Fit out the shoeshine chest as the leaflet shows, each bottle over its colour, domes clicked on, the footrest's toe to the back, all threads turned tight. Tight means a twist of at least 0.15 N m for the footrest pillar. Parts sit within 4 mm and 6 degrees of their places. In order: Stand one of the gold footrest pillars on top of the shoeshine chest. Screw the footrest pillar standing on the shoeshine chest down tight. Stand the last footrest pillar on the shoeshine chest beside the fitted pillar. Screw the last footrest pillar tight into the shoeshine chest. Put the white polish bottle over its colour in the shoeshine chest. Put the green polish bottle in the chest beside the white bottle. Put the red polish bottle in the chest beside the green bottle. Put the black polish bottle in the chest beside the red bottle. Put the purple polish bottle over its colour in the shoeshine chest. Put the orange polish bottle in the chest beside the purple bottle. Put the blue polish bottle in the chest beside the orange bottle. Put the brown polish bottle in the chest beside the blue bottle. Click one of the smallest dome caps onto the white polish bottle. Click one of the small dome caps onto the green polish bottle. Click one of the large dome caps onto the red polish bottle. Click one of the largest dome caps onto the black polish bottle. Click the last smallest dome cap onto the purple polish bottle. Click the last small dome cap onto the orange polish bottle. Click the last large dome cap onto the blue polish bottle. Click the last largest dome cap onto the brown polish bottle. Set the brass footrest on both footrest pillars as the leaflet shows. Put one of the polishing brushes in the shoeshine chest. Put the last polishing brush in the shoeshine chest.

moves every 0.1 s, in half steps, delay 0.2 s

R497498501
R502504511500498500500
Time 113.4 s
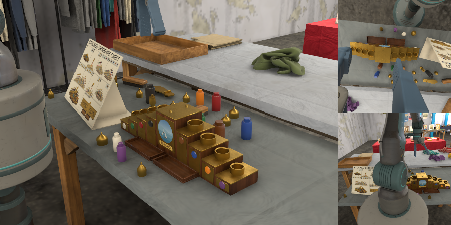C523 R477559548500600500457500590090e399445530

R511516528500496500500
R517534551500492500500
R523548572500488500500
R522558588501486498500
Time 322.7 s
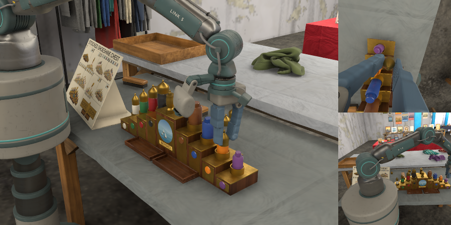C523 R531619486497600499411497455026e455515526

R520526510
R506518506
hold
hold
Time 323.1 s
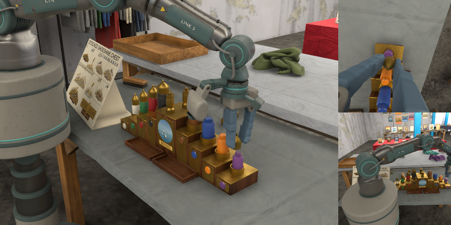C523 R536624488498600498411497455026e458524527

hold
R501498503502500501500
R505500503
R505504503
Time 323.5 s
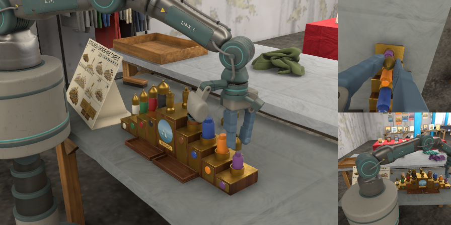C523 R537624488498600499410498455026e458524527

R499506502
R496512502
R496518502
R496522502
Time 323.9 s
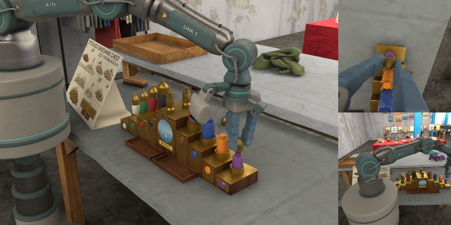C523 R538626489498600499411498455026e459528527

R496522502
R494518501
R494520501
R494522501
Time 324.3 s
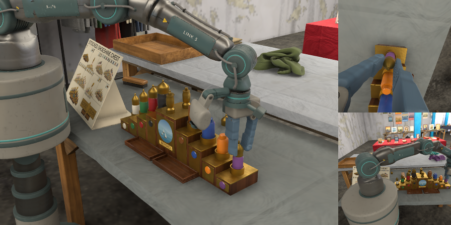C523 R538629489499600499411498455026e459531527

hold
hold
R493508503
R493500503499500502512
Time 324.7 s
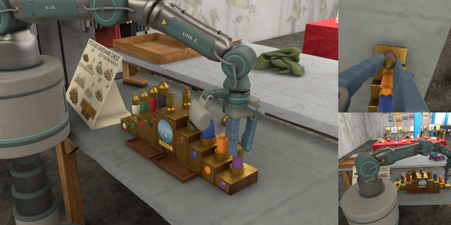C523 R538629488498600499411498455026e459532527

R493498503
hold
R496492502
hold
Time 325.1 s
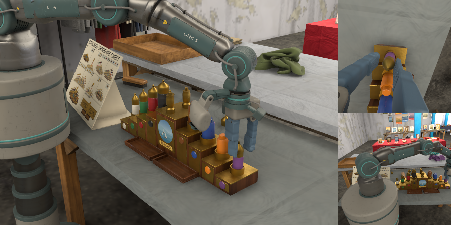C523 R538630489498600499411497455038e459531527

R493490500
R491482499
R494454498
R494424506
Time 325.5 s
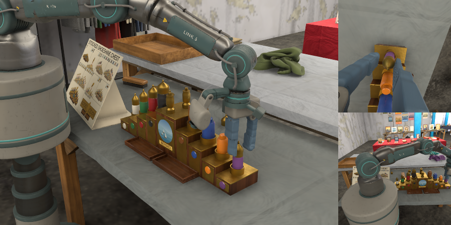C523 R537628488498600499411497455038e459529527

R491404532
R485404564
R481428597
R475456617502502501500
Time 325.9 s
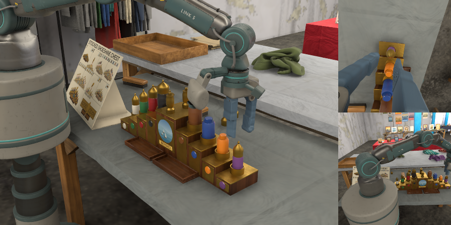C523 R536611495498600499411498455038e456511531

R474480630
R473490632503500499511
R471498634
R473502632
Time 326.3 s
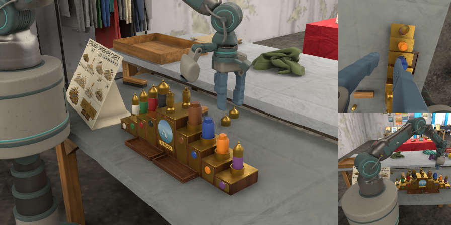C523 R531606521499600499410498456041e454493545

R474508633
R475512631
R473514632
R474514630
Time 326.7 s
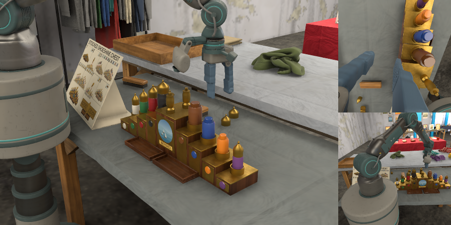C523 R526608549499600499410499456049e452486559

R474518630
R474520630
R474522630501502498500
R474524630
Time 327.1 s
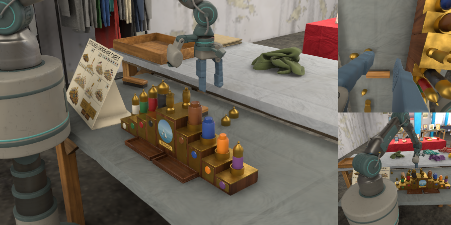C523 R522612576499600499410498456049e452484574

R472526629
R472528629
R473528628
R475530629
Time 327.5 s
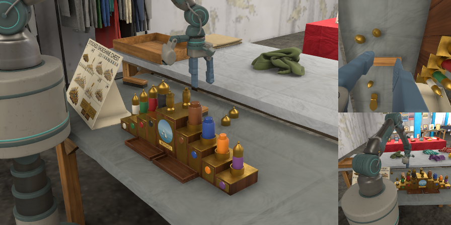C523 R517618603499600499410499457049e451487589

R473534628503500499500
R474536626
R475540624
R476544620
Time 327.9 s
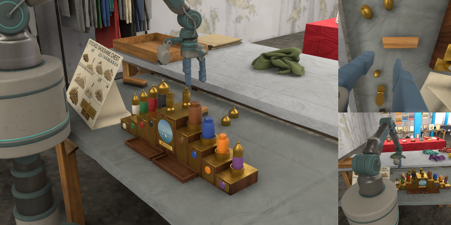C523 R512626630499600499410499457049e450494605

R477546606
R481546585
R488544556
R494538532
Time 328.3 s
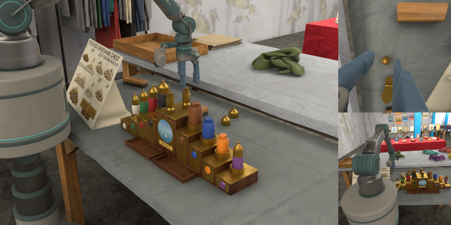C523 R508636653499600499410499457049e449505619

R497522512
hold
hold
hold
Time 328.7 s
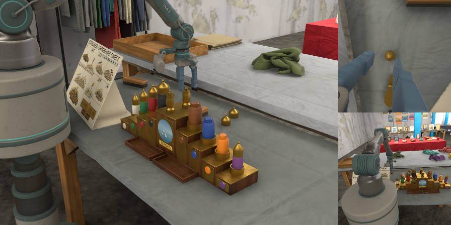C523 R507641658499600500410499457049e449510622

hold
hold
R501496498
R502496497
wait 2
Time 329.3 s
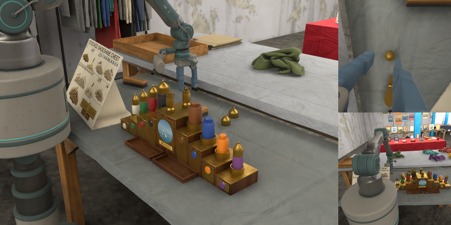C523 R507641657499600500410500457049e450510622

hold
R493520496501500498500
R490542494499502497500
R492554495
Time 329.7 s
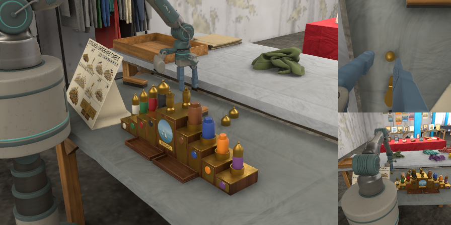C523 R508641657500600500410500457049e450511622

R500548500501500498500
R502534501
R502516501
R502502501
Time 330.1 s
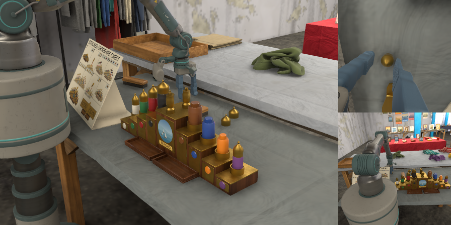C523 R507652657500600500410500457049e451519623

hold
hold
R499498497500500500460
R498498499500500500460
R498498499500500500460
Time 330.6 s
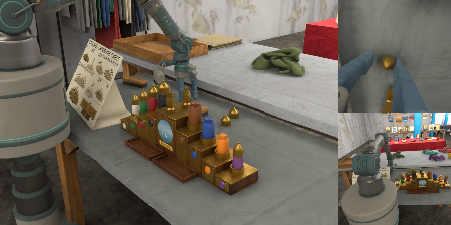C523 R507654657501600500410501457049e451520623

R498496499500500500460
R497496498500500500490
R498498499500500500490
R498498499500500500490
